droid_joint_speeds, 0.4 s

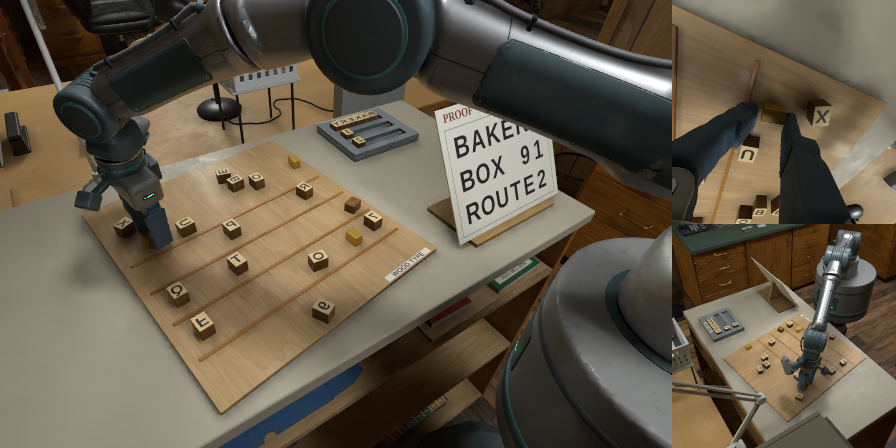R joints -27 69 48 -9 56 120, 735 328 33, 16 -6 -99, 99 4 16, 34. Torso joints 222. Base. Camera 140 489 514, 51 -55 -66, -72 -70 3

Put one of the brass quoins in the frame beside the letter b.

[0.00, 0.01, -0.02, 0.00, 0.01, 0.00, 0.79, 0.000, 0.000, 0.000, 0.000]
